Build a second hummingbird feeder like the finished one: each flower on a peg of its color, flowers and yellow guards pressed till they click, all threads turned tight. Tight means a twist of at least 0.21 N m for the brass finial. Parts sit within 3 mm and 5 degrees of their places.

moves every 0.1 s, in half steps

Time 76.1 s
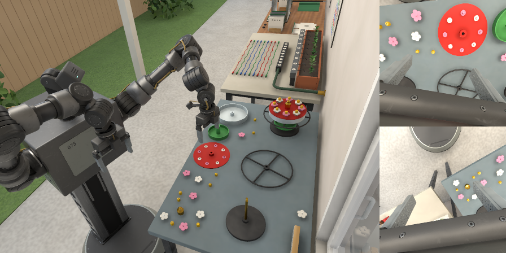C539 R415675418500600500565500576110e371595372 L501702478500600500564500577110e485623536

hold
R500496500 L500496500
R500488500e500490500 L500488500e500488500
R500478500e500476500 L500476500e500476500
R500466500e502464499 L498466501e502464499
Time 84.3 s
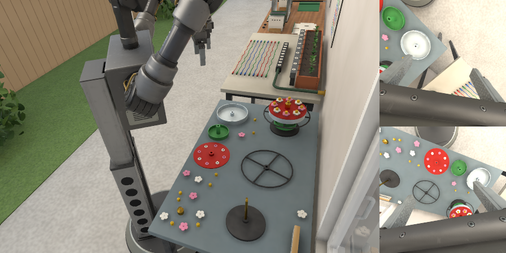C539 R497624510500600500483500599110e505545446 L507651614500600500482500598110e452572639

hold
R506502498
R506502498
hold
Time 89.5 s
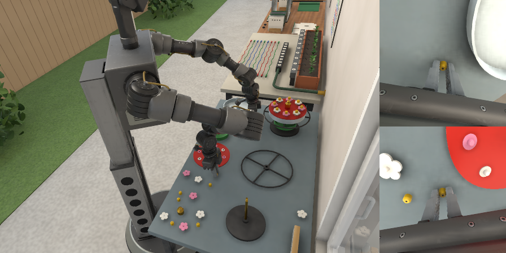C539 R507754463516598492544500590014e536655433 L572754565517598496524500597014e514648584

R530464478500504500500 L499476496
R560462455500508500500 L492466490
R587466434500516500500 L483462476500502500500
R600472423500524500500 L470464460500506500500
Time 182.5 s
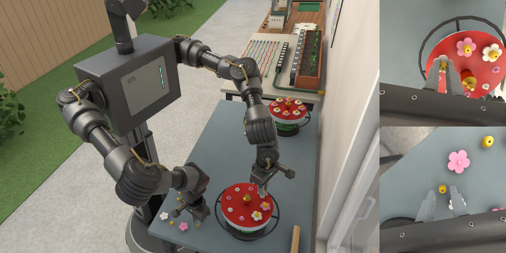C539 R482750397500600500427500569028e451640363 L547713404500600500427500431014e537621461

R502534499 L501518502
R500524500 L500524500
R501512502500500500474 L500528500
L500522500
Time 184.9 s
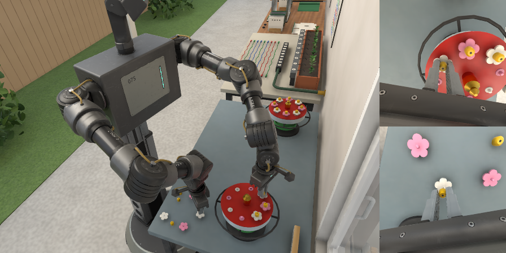C539 R485745408500600500466500594014e455642367 L547717404500600500427500432014e537623461

hold
R499514503 L500494500500500500512
R499528503
R499530503
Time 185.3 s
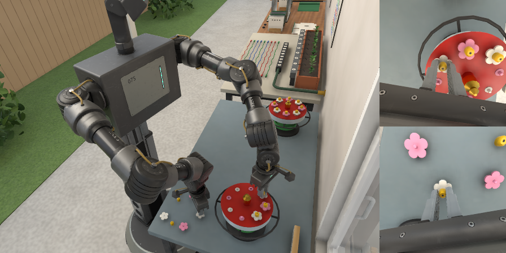C539 R485749408500600500466500594014e455644368 L547716404500600500427500432025e537623461

R501520502
R501522502
R500524500 L498500501
R500522500 L500488500
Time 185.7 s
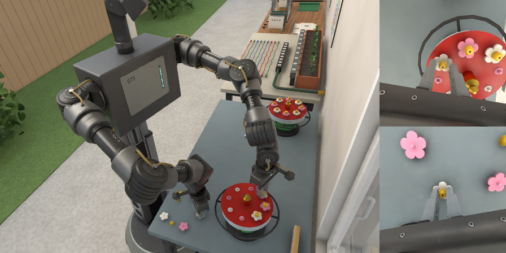C539 R485751409500600500466500594014e455647369 L547715405500600500427500432026e537623461

R500520500500502500500 L503474508
R500512500 L509468542500498500500
R498504501 L515472582500494500500
R498496501 L521486616500486500500e593474609
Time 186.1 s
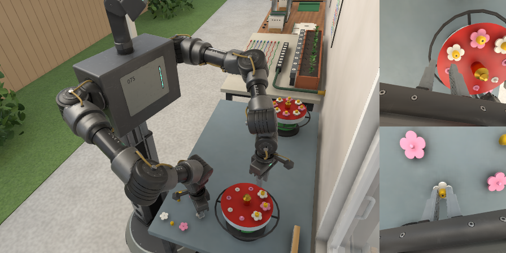C539 R485751409501600500466500594014e455647369 L548710415500600500428500430026e546618469

R500488500 L524498636501476502500e589486621
R501470502498496501500 L521512644501464502500e578502625
R501454502500492500500 L519520644501452502500e568510628
R506436500500484500500e502474495 L518524642501446502500e557518628
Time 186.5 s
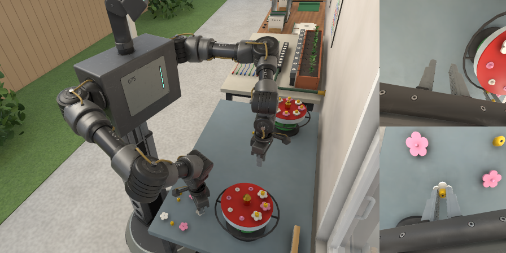C539 R486745409500600500463500593014e455643368 L553712442500600499449500414026e562617493

R513424500501476502500e513434495 L519528644503444501503
R524418502500466500500e525420506 L518532642503444501500
R535412502500458500500e530410512 L520534642500444500505
R543418508500456500500 L519538640500444500500
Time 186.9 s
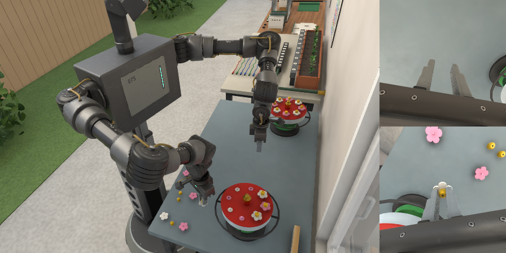C539 R491728409500600500442500582014e458630368 L556719470500600500485500401031e569621519

R553420506500456500500 L520536637500444500500
R562430507500456500500 L518540638503444501500
R567438509500456500500 L520542635502444499500
R575444513500456500500 L518548636500444500500
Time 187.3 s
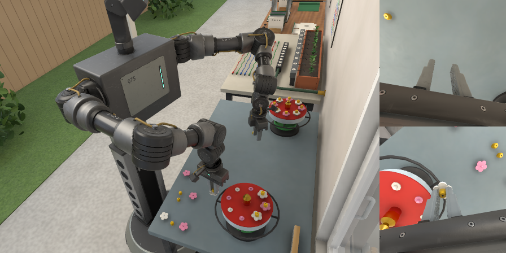C539 R503715411500600500420500560014e464618373 L560726497500600500524500403031e569627546

R579452514500458500500 L520550635500444500500
R582466515500458500500 L519552634500446500500e463516616
R579478514499458498500 L519556627500448500500e461510604
R567494508499460498500 L517562615500454500500
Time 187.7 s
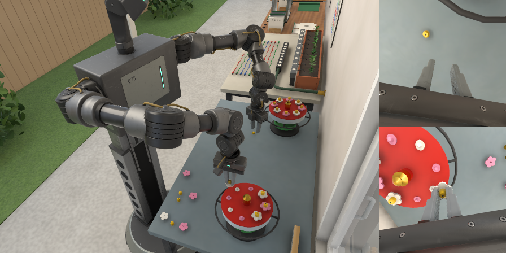C539 R519708414500600500406500535014e471612384 L564737523500600500557500418031e562630569

R550508503499468498500 L513564595500466500500
R532516499500478500500 L509554565502478499500
R515516499500488500500 L505540532500488500500
R504512499 L502520510
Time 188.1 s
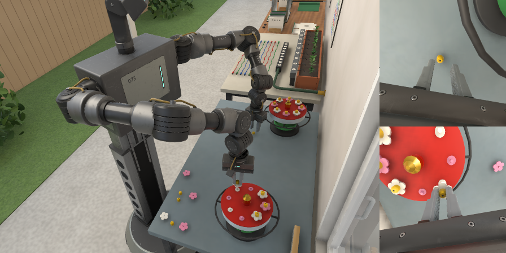C539 R525711414499600500402499522014e475613391 L566748534499600500568500427031e558634577

R499506498499498498500 L499508503
hold
hold
hold
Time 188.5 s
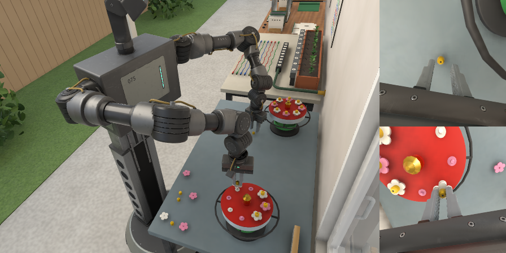C539 R525712414500600500402500521014e475614391 L565748535499600500568500427031e558634577

hold
R499508498 L498510501
R499518498 L495520504502500499495
R499522498 L496530506
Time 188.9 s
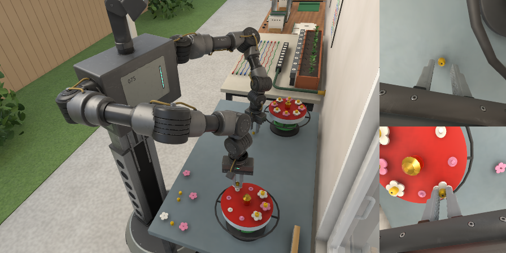C539 R525714414500600500402500521014e475615391 L565750535500600500568501427031e558635577

R499520498 L497532503
R499524498e503510503 L498524501
R500528500 L498512501497500499474
R500522500
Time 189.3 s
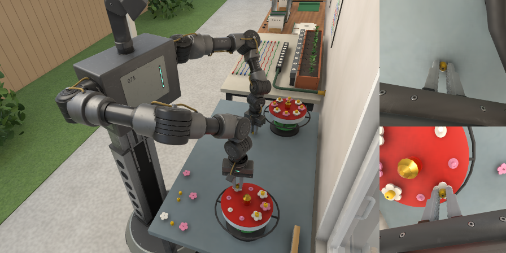C539 R525716414500600500402500522014e476617392 L564754535500600500568500427014e558638575

L500500500500500500500
hold
R500518500 L505502496
R500508500
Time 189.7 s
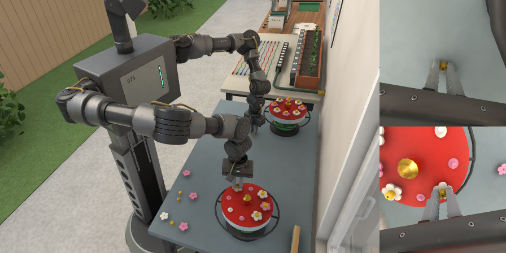C539 R525716414500600500402501522014e476617392 L564754535500600500568500427014e558638575

R500498500
R500496500
L502498499
L500486500
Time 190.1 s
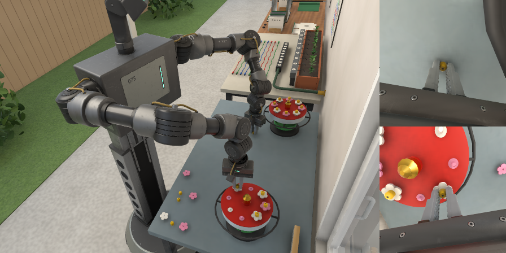C539 R525716414500600500402500521014e476617391 L565754535500600500568500427014e558638575

L492474496
L468466477
L437466455
L410468435e519502463
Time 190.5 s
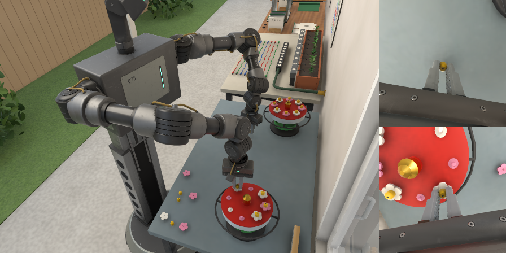C539 R525716414500600500402500521014e476617391 L557748530500600500568500427014e558636576

L397474427e527510439
L391480423
L390484421501502502500
L390486419
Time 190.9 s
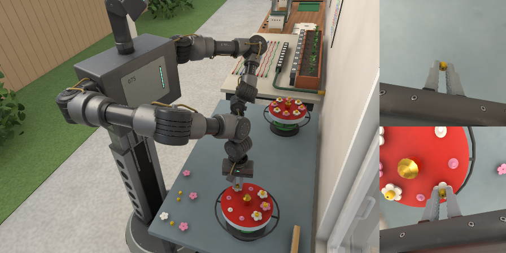C539 R525716414500600500402500521014e476617391 L536744514500600500568500426014e564640561

L388486422500502500500
L386488422500502500500e509542326
L388490422e493538307
L390492419e471536293
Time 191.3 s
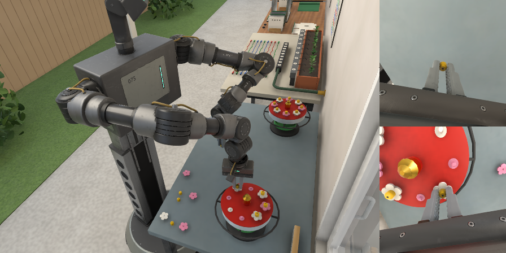C539 R525716414500600500402500521014e476617391 L514741498500600500567500425014e566648529

L388494420e447536291
L388496420500502500500e424516285
L388498422e404502296
L388500422e389492317
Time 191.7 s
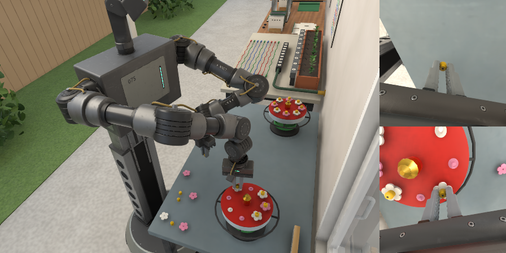C539 R525716414500600500402500521014e476617391 L492741483500600500566500425014e553652487

L388504422e382488345
R500496500500500500500 L397510427500502500500e390496380
L413514438e410508422
L437518457
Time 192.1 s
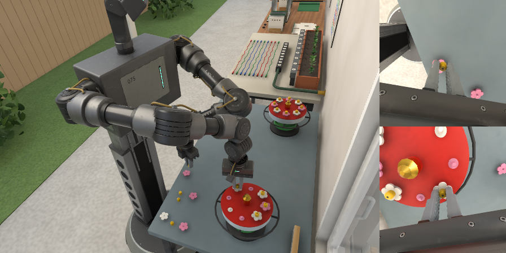C539 R525716414500600500402500521014e476617391 L473743469500600500565500424014e531652462

L463518475
L484514491
hold
hold
hold
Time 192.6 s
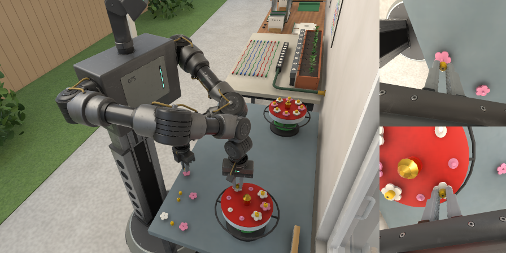C539 R525716414500600500402500521014e476617391 L470745467500600500565500424014e526654460

R500496500500500500512 L501512502
L501524502
L501528502
L501522502
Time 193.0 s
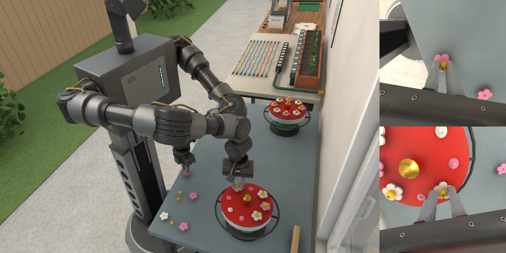C539 R525716413500600500402500522026e476616391 L470749467500600500565500424014e527657462

L500522500
R498498501 L498524501
R498486501 L500520500
R494470502
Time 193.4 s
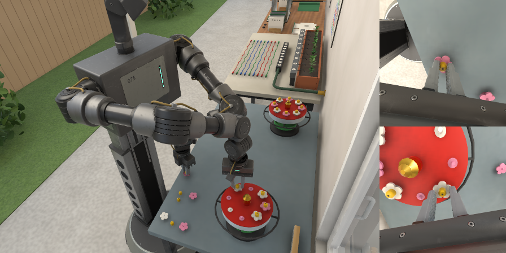C539 R524715414500600500402500521026e475616391 L470751467500600500565499424014e527659463

R470454507 L500508500
R440452516 L500498500
R404480522 L500484500
R381518531500500500503e470504452 L508468499
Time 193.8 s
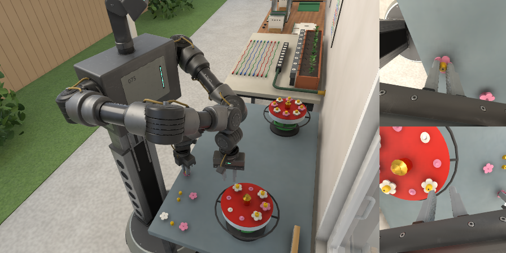C539 R517708416500600500402500521026e471610384 L470751467500600500565500424014e527659463

R372552534e473528456 L537448491
R376566533501500502506e483544470 L572438480
R382580532 L601434467
R389582530 L615432458501498502500
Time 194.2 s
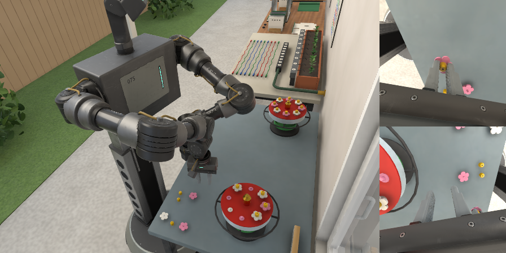C539 R490719422500600500402500522032e467617377 L482739464500600500565500424014e538646466

R388590530 L617436449e587406562
R391590529 L617434440500496500500
R403590525 L609438430
R420584521 L606440423
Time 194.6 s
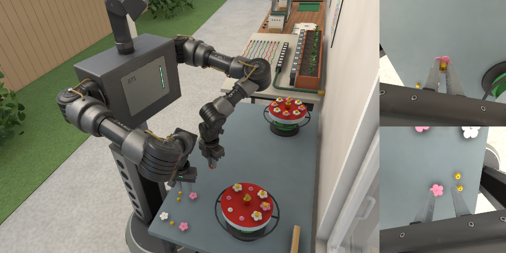C539 R469737428500600500402500521032e465636376 L505726452500600500567500426014e552628477

R447566513 L601444416500498500500
R470546507 L598446407e503442503
R490524502 L589450399499496498500
L582454393
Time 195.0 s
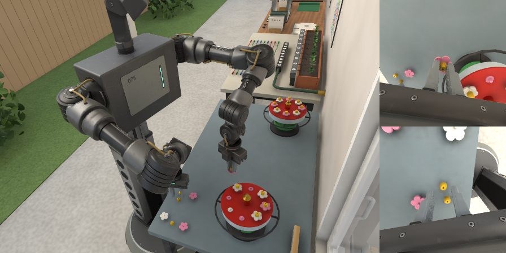C539 R462747430500600500402500521032e462646377 L524716435499600500568501426014e554617479

L572464395
L562474401500498500500
L542494427
L524506455
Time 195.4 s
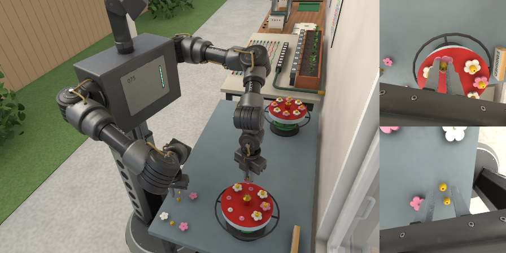C539 R462748430500600500402500521032e462646377 L537710416499600501569501428014e547615470

L508510482
L502506495
hold
hold
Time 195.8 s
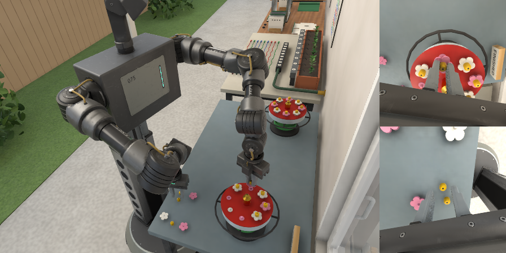C539 R462748430500600500402500521032e462646377 L538712413500600500569500428014e545616468

hold
hold
R498510501 L501508502500498500500
R498522501500500500494e489528498 L501516502500496500500
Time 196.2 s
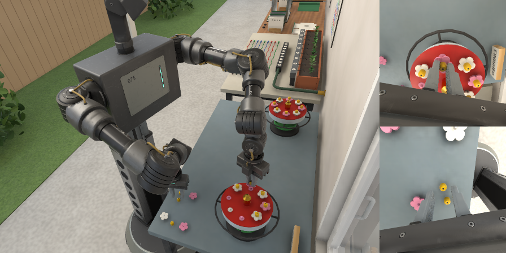C539 R462748430500600500402500521032e462647377 L538712413500600500569500428014e545617468

R498532501e478542493 L501520502e499508498
R500534500e471550491 L500518500
R499524498e477536496 L500522500
R500512500499500498474 L498528501
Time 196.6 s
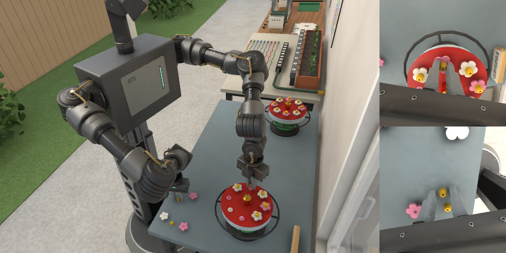C539 R461754430499600500402499521026e457655376 L538716413500600501570501429014e544619468

L500522500
R502502499500500500500
hold
L500516500
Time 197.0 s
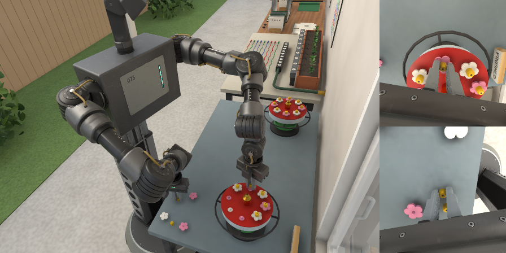C539 R461754430500600500402500521014e457656376 L538717414500600500570500429014e544620467

R501502497 L500506500
L500496500500500500500
L500494500
R501500497
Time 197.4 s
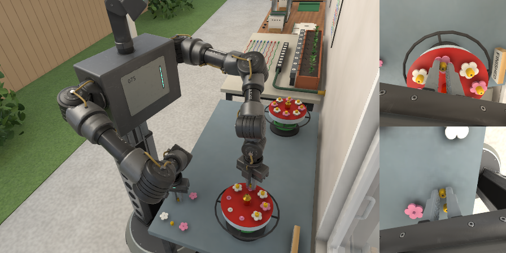C539 R461754430500600500402500521014e457656376 L538717414500600500570500429014e545619468

R499490498
R497476497
R488458485
R475446467500498500500
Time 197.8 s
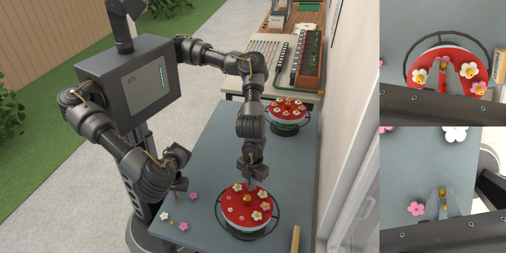C539 R461750429500600500402500521014e457652374 L538717414500600500570500429014e545619468

R457444439500496500500
R441454421
R440480418500498500500e419472423
R449504429500498500500e419488436
